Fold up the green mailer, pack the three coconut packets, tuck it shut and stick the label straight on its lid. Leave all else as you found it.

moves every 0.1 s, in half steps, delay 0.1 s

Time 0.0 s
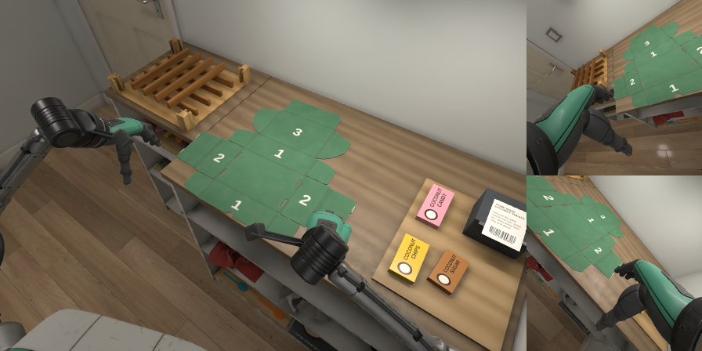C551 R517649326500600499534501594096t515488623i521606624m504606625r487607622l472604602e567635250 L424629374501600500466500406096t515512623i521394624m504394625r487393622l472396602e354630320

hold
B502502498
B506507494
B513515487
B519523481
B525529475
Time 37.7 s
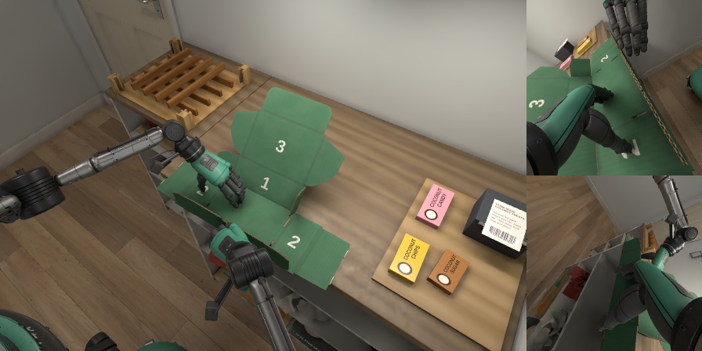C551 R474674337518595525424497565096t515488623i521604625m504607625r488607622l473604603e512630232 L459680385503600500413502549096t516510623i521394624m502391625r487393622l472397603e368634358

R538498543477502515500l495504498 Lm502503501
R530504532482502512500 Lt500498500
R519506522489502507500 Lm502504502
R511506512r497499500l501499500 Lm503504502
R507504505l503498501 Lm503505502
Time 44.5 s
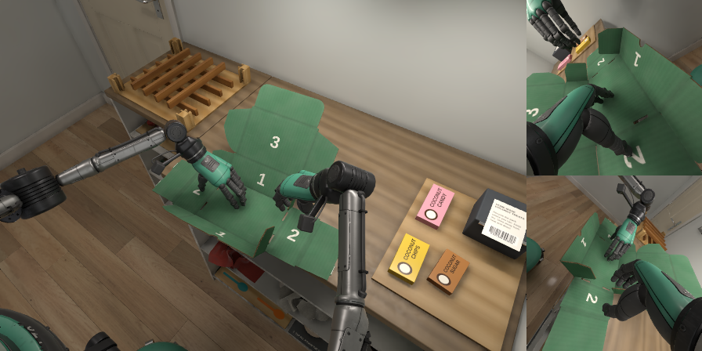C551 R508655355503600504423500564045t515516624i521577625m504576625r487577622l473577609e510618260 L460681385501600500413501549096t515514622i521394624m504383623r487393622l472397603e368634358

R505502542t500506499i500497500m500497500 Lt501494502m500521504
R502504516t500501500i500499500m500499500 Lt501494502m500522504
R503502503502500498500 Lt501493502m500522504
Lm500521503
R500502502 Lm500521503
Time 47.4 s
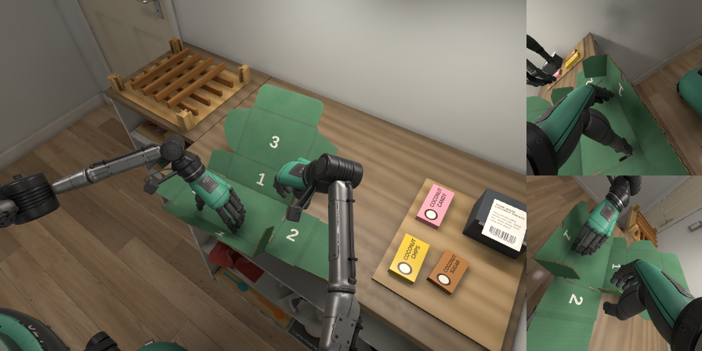C551 R508655362509599510428500569039t515520624i521574625m504574625r487574622l473577609e510618261 L460679368500600500417500555096t515512623i521394624m504394626r487393622l472397603e363637357

L499500578500492502500
L498502572502492500500
L499504560502494500500
L499508539502496502500
L500516518
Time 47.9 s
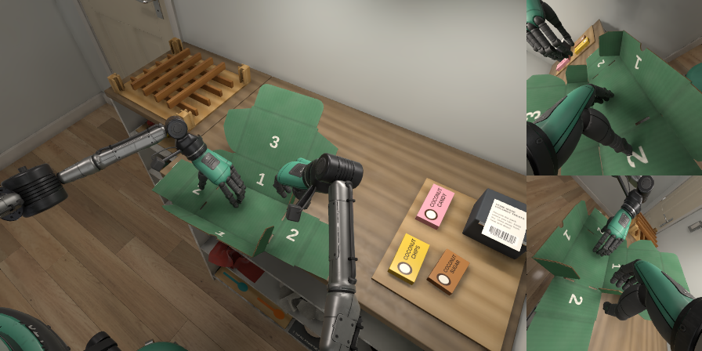C551 R508655362509599510428500569039t515520624i521574625m504574625r487574622l473577609e510618261 L459679386499600500413499550096t515512623i521394624m504394626r487393622l472397603e370633358

L499520506
L498520500
L500522500500498502500
L500520500e498498502
hold
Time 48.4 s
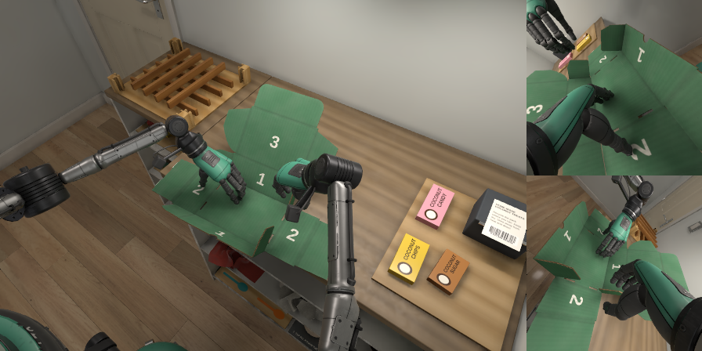C551 R508655362510599510428500569039t515520624i521574625m504574625r487574622l473577609e510618261 L460680389501600501413501549096t515512623i521394624m505393624r487393622l472397603e371633358

Lm498500501
Lt500499500i500504501m498503501r500501500l500501501
R503502516500492500500 L498504500t500495501i500508501m498507501r500505500l500504502
R504502534500482500500 L498486500t500490501i500508501
R502504547498474500500 L497470497501494504500t500491501i500506500m500507501r500504500
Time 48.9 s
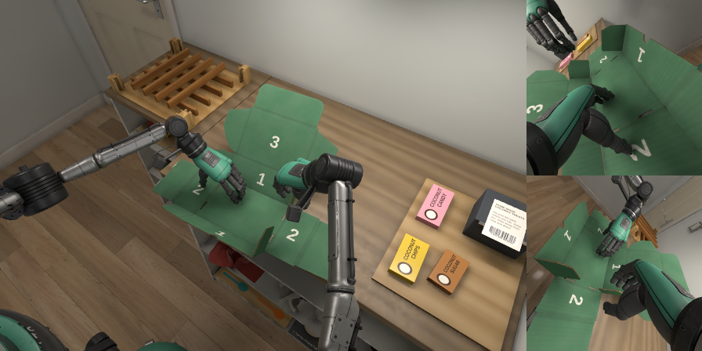C551 R508655363509599510426500568039t515520624i521574625m504574625r487574622l473577609e509618263 L460680389501600500413501549096t515511623i521399625m504394624r487395622l472399604e370632359

R502502547500474500500 L495460489500488498500t500493500i500505500m500506500r500504500
R500506535500478500500 L489464478499476494500t500494500i500505500m500505500r500504500
R499514521500486498500t500501500i500499500m500499500r500498500l500499500 L487468468498464490500t500494500i500505500m500505500r500504500l500496498
R500522508t500505500i500495500m500495500r500494500l500495500 L487470462497458486500t500493500i500505500m500505500r500504500
R502526502 L487470460497456484500t500494500i500505500m500505500r500505500
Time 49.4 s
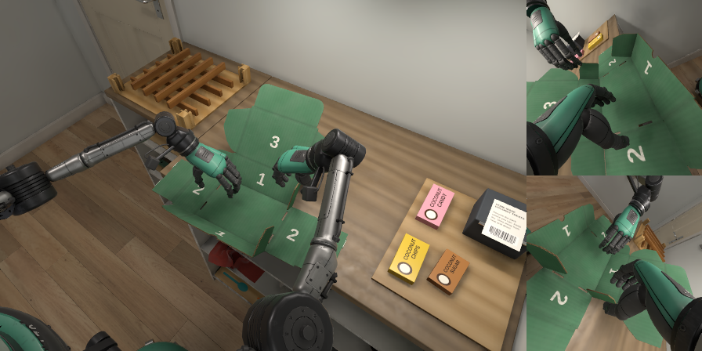C551 R508657373507599511414500552039t515520624i521574625m504574625r487574622l473577609e499612280 L458672385504600500406504533076t515498624i521409625m504405625r487402622l472400605e360634359

R502526500t500505500i500495500m500495500r500494500l500495500 L487470460497456484500t500494500i500505500m500505500r500505500l500499499
R500522500502500500500t500504500i500495500m500495500r500494500l500495500 L485472462497456486500t500495500i500505500m500505500r500505500
R500518500t500504500i500495500m500495500r500494500l500495500 L485474462499458486500t500495500i500505500m500505500r500505500l500498499
R502518500t500504500i500495500m500495500r500494500l500495500 L487476460499458486500t500496500i500505500m500505500r500505500
R500518500t500505500i500495500m500495500r500494500l500495500 L489484459501456485500t500496500i500505500m500505500r500505500
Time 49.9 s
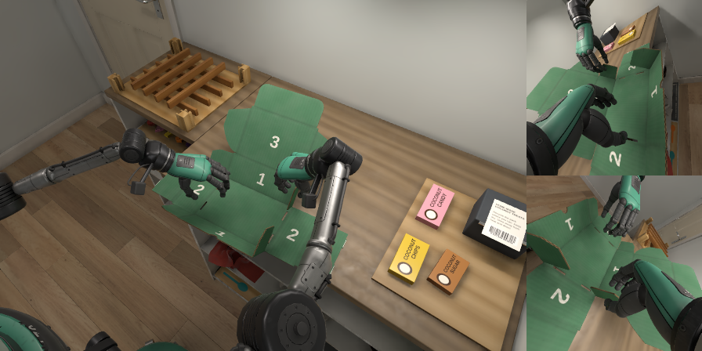C551 R508664373507599512414500551024t515527624i521566625m504566625r487564622l473568609e498614281 L455665375517598503402517494059t515489624i521417625m504413625r488410622l472396602e342637356

R500518500t500505500i500495500m500495500r500494500l500495500 L489490461505456485500t500497500i500505500m500505500r500505500
R500512500t500505500i500495500m500495500r500494499l500495500 L489496459509456484500t500497500i500505500m500505500r500505500
R500506500t500505500i500495500m500495500r500494499l500495500 L489496461511454485500t500497500i500505500m500505500r500505500
R500504500t500505500i500495500m500495500r500494500l500495500 L489496461509454486500i500505500m500505500r500505500
Rt500505500i500495500m500495500l500495500 L489498461509454486500t500498500i500505500m500505500r500505500
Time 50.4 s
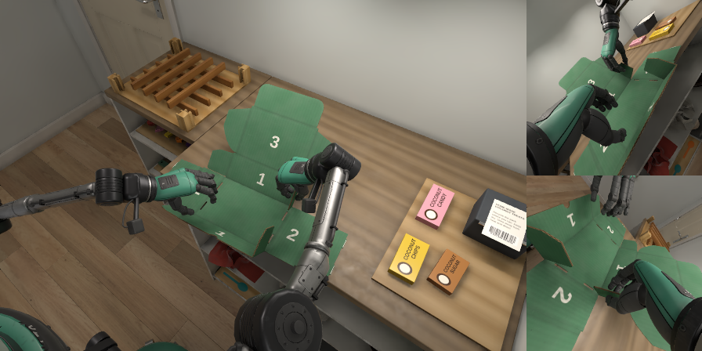C551 R508667373507599512414500551009t515534625i521558626m504558625r487555621l473560609e497615281 L452662365528595517415533458046t515484624i521425625m504421625r488418622l472395602e335645347

Rt499500500i500494500m500495500r500501500l500495500 L491498461509454486500t500497500i500505500m500505500r500505500
Rt500503499i500499500m500500499r500498499l500494500 L491498461511456485500i500505500m500505500r500505500
Rt500508497i500498498m500500499 L493504467513460485500t500497500i500505500m500505500r500505500
Rt501512496i500497498m500499499r501498499 L491514471513466487500t500497500i500505500m500505500r500505500
Rt501512496m500498499r501497499 L493524479516474488500i500505500m500505500r500505500
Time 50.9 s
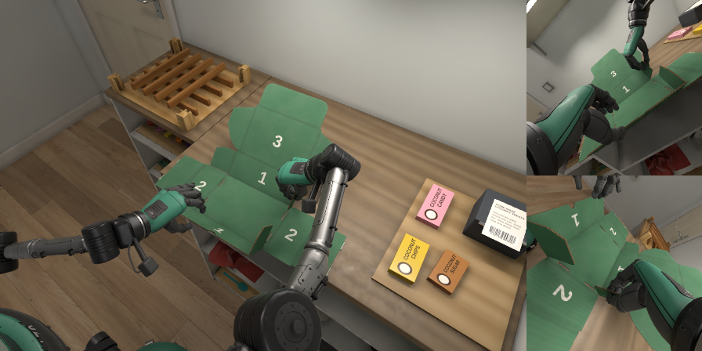C551 R508668373507599512414500551001t515537624i521553625m504554625r487553622l473552609e497615282 L450661355531587537444549433035t515481624i521433625m504429625r488426622l472395602e340659332

Rt501510497i499495498m500497499 L495528485520482487500t500497500i500505500m500505500r500505500e494512473
Ri499494498r500498499 L499530494518490490500i500505500m500505500r500505500
Ri499493497 L502530502513494493500t500497500i500505500m500505500r500505500
L506530509t500497500i500506500m500505500r500505500
L509526514t500497500i500506500m500505500r500505500
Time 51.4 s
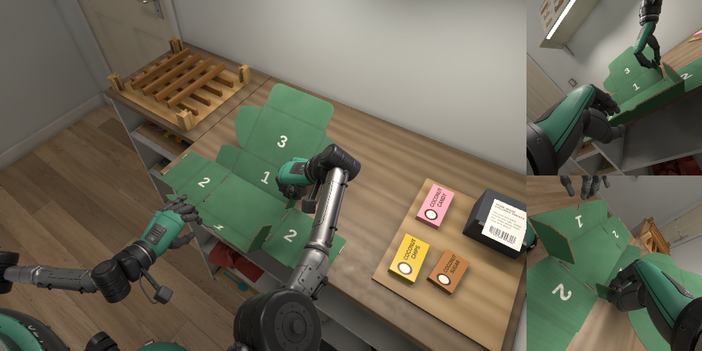C551 R508668373507599512414500551000t515539624i521553625m504553625r487552621l473551609e497615282 L449667353533578554460563433023t515477624i521440626m504437625r488434622l472395602e340662325

L510524516500500500500t500497500i500505500m500505500r500505500
R500500500 L508524517t500497500i500503501m500505500r500505500
L507518513t499497500m500505500r500505500
Lt499496500m500500499r500505500
Lt500496500m500499500r500505500
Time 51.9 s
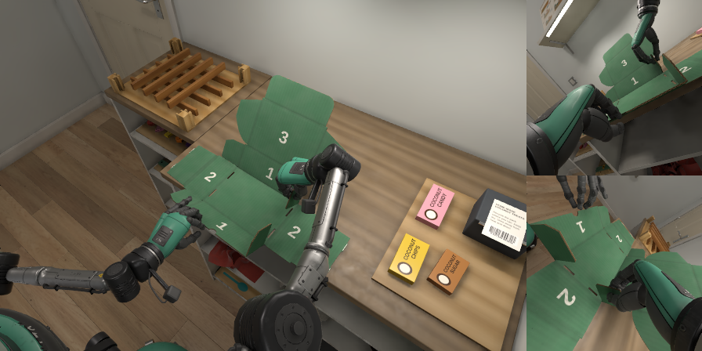C551 R508668373507599512414500551000t515539624i521554625m504552624r487551621l473551609e497616281 L451673356533577555461564434009t515472624i520453625m504444626r488442622l472395602e340662325

Lt500496500m500499500r500506500
L500500502t500496500
Lt500496500
Lt500496500
Lt500496500
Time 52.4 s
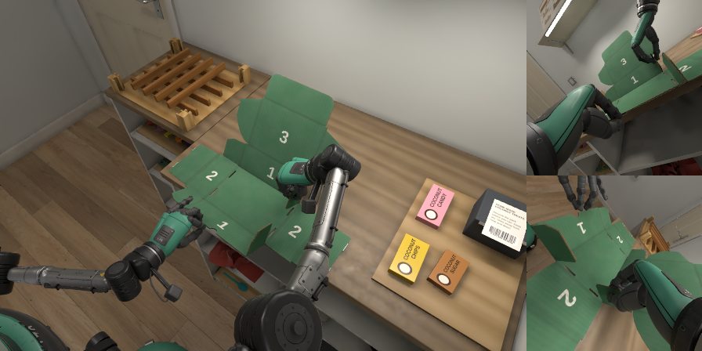C551 R509668373507599512414500551000t515539624i521554625m504552624r488551621l473551609e497616281 L451673356533577555461564434003t515466624i520452625m504443625r488449622l472395602e340662325

Lt500496500
Lt500496500
Lt500495500
Lt500495500
Rt500509497 Lt500497499i501500500m500502500
Lt501494498i500502499m500503499
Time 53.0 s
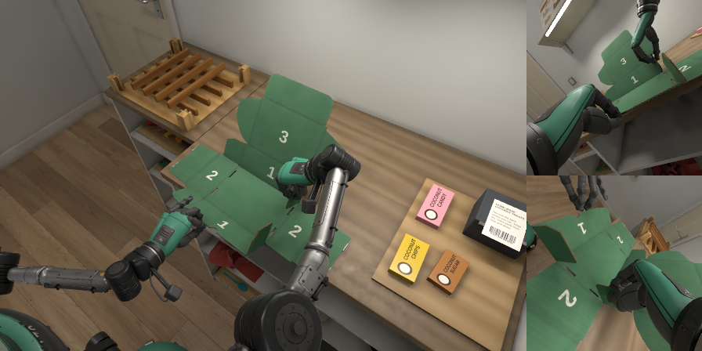C551 R508668373507599512414500551000t515539624i521554625m504552624r488551621l473551609e497616281 L451673356533577555461564434000t515461625i521450625m504443625r488449622l472395602e340662325

Lt501496498i500500499m500501499r500498500l500502501
Lt500504500i500490502m500493501r499490501l499507504
L500500500t500516500i501480502m500483501r499482501l500518506
Lt500520500i501474500m500482500r500481500l500521506
Li500481498m500486499r501488499
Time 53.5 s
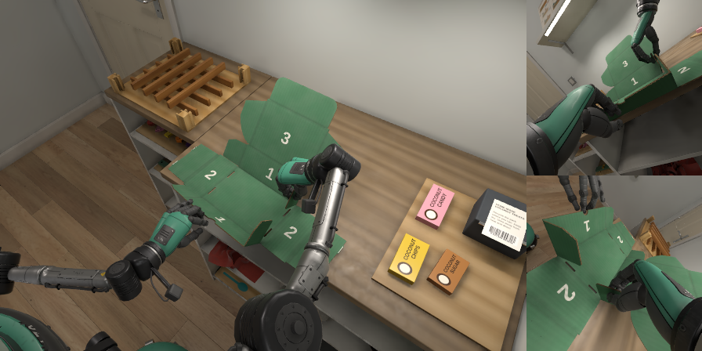C551 R508668373507599512414500551000t515539624i521554625m504552625r487551621l473551609e497616281 L451673357533577555461564434018t515470625i521439628m504434626r487436623l472409608e340662325

Lr501491499l501507501
Lt500503500l501504500
Lm500499501
Li500499500
Rt499508497
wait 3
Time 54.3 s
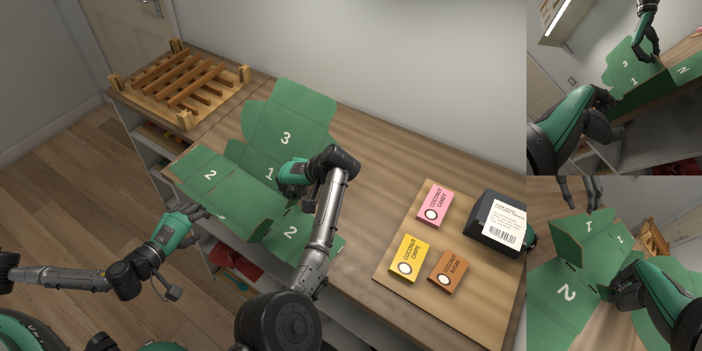C551 R508668373507599512414500551000t515539624i521553625m504552625r487551621l473551609e497616281 L451673357533577555461564434043t514482625i521424625m504424626r488424622l473422609e340662325

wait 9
L498488498t501502500i500498500m500499500r500498500l500498500
L494476499502504500500
L488474511505514497500
L484480522508522492500
L483486524510524492500
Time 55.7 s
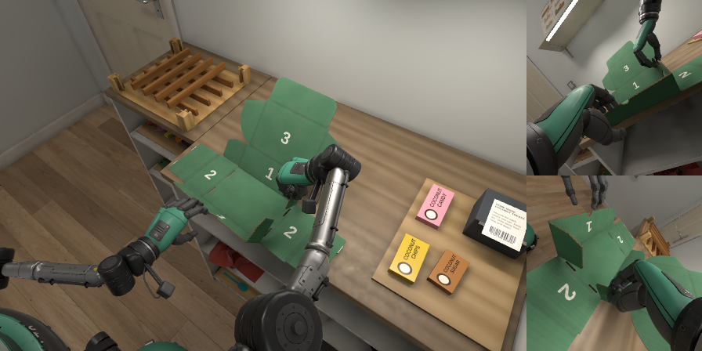C551 R509668373507599512414500551000t515539624i521553625m504552625r487551621l473551609e497616281 L450669358538575554458566438046t515484625i521422625m504423626r488422622l473420609e338661327

L486488521509520494500
L492492512505512497500
hold
hold
hold
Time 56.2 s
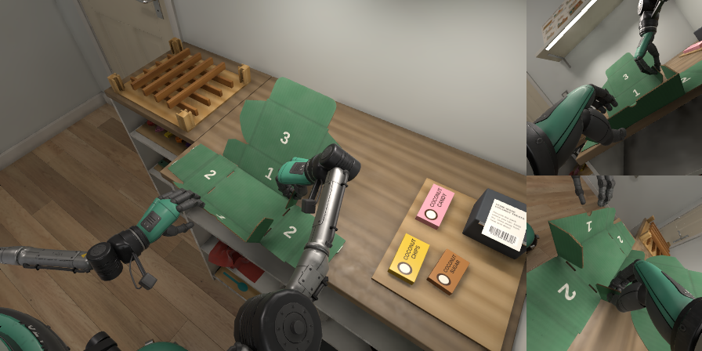C551 R508668373507599512414500551000t515539624i521553625m504552625r487551621l473551609e497616281 L448667361547571553453571447046t515484625i521422625m504423626r488422622l473420609e328654332

hold
L503494516488500511500e512490524
L506486527476500520500t500496500i500503500m500504500r500503500l500502500e524482542
L509486531474502522500t500494500i500505500m500506500r500505500l500504500
L510494526478502519500t500494500i500505500m500506500r500505500
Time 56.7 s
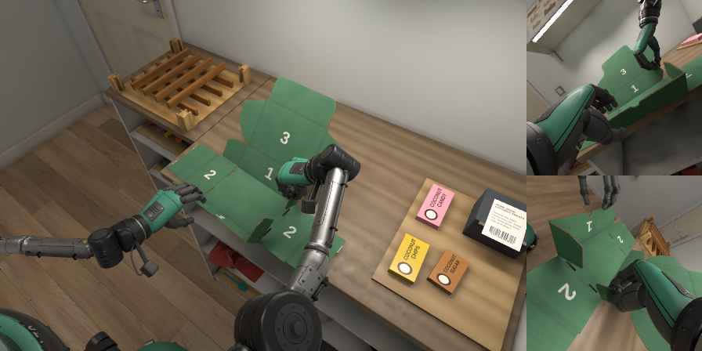C551 R508668373507599512414500551000t515539624i521553625m504552625r487551621l473551609e497616281 L448665365540580545447560440043t515482625i521424625m504425626r488424622l472421609e330652337

L509506521488500511500t500494500i500505500m500506500r500505500l500504500
L509520512t500495500i500505500m500506500r500505500l500504500
Ri500494498m500497498 L508528508502500500500t500495500i500505500m500506500r500505500l500504500
L508528508503500497500t499495499i500505500m500506499r500505500l500504500
L505520505t499494499i500505500m500506499r500505500l500505500
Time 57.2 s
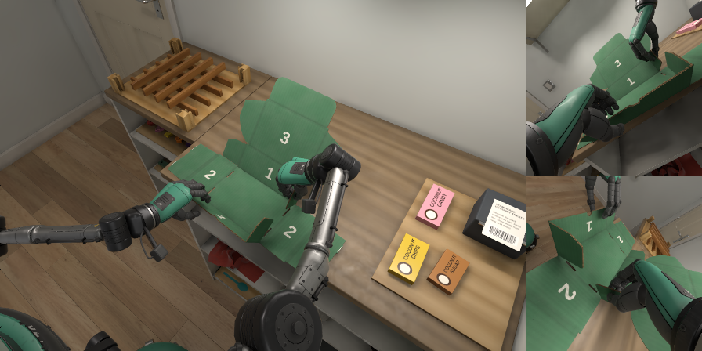C551 R508668373507599512414500551000t515539624i521553625m504552624r487551621l473551609e497616281 L451670369535585539443552436025t516474625i521432625m504435626r488432622l472427609e334651340

L503512503502500498500t500495500i500505500m500505500r500505500l500505500
Li500505500m500504500r500505500l500505500
L500502500t500497500i500505500m500505500r500505500l500506500
Lt500496500i500505500m500505500r500505500l500506500
Lt500495500i500505500m500501500r500505500l500506500
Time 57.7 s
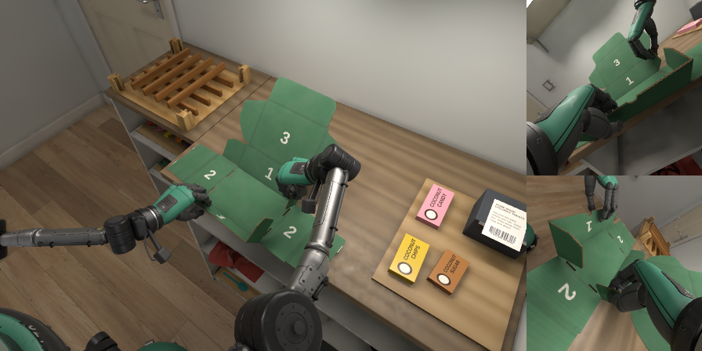C551 R508668373507599512414500551000t515539624i521553625m504552624r487551621l473551609e497616281 L451672370536584540444554437011t515468624i521440625m504442625r488440622l472436609e334652339

Lt500496500i500505500m500499500r500505500l500506500
Lt500495500i500506500m500498500r500505500l500506500
Lt500495500i500506500r500505500l501506500
Lt500495500i500500499
Lt500497499i500503499m500501500r500501499l500504500
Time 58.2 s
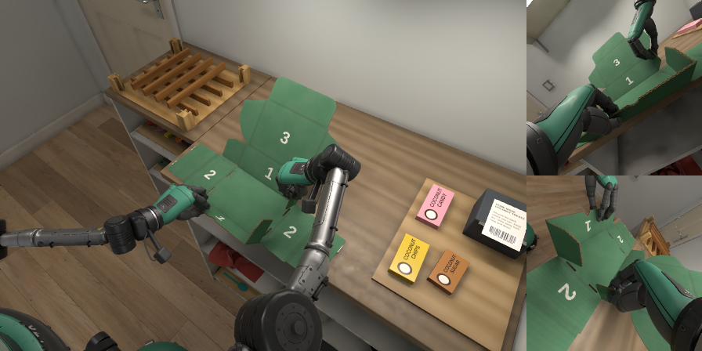C551 R508668373507599512414500551000t515539624i521553625m504552624r487551621l473551609e497616281 L451672370536584540444554437003t515462625i521446626m504442625r488447622l472445610e334652339

Lt501491497i499506498m500503499r500502499
Lt501487494i499509496m500504498r500503499
R496502493509502494500 L499498494
R492504483520506487500e552540419 L499498488498498502500t501487495i500509497m500503499l501502499
R488506476525508484500 L500498484498496502500
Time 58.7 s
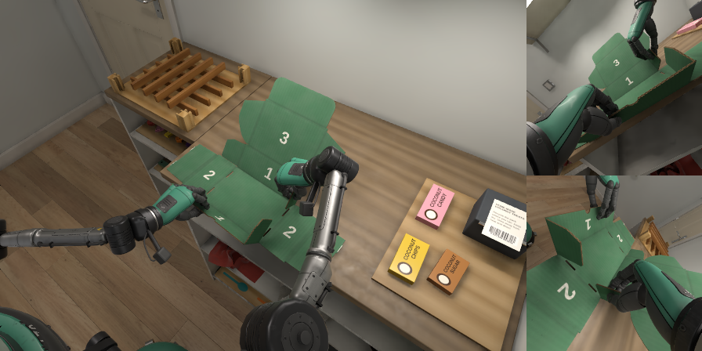C551 R508668373510598516415500552000t515539624i521553625m504552624r487551621l473551609e499617278 L451672370536584540444554437000t515461624i521447625m504445624r487447622l472448610e334652339

R486506472527508482500 L500496484497496503500i499508498m500501500
R484508473529508481500 L501496485493496506500t501487496
R482508475531506481500 L503494487490496508500
R484510475530504479500 L505494487488494509500
R486512472528504479500 L507494486488494511500r500503499l499500500
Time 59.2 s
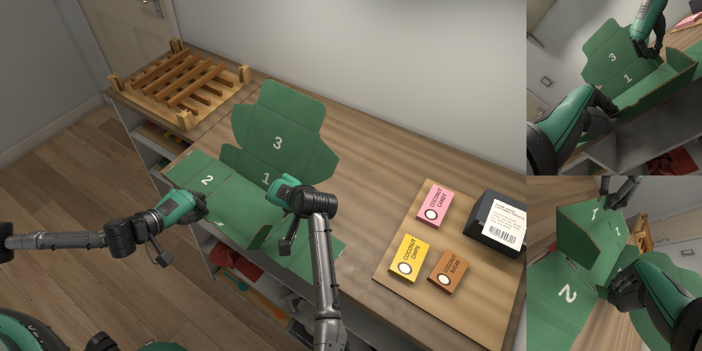C551 R505670367528588539419500559000t514538624i521552625m504552624r487552621l473551609e509627255 L451672365530588536444547432000t515461625i521448626m504446624r487447622l472449609e338654338

R486512472528506479500i500497499m501498499r501498499 L508492488486496511500
R484514473528506479500 L506494488486496511500
R485516477528504477500 L504496491490498508500
R485516481528502477500 L503496493493498506500
R489514486524500480500
